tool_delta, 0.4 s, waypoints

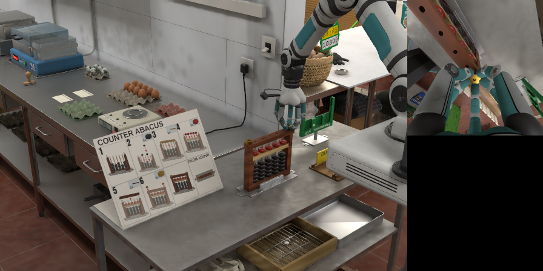R 306 782 1821, 0 100 0, 74 0 68, 18, tips 0 -18 145, 16 -5 145, 10 13 145, -10 14 145, -17 -6 146. Base. Camera 987, 0 41 91, 100 0 0

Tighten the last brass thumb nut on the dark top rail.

R499500500500500598485t500511494i485503492m487488490r509487491l518502490 B500500500
